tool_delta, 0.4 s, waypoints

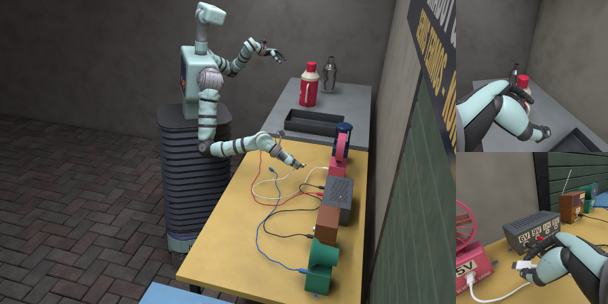R 331 941 1554, 78 60 21, 25 1 -97, 4, tips 12 27 104, 18 49 105, 6 38 52. L 319 683 2302, 71 53 -46, -54 0 -84, 32, tips 13 -9 104, 12 -70 105, 5 -37 62. Base. Camera 1033, 0 49 87, 100 -1 0

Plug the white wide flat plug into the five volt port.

R462602469472500521496t507518493i498481490m500500500 L500500500500500500501t500501500m500500500 B500500500
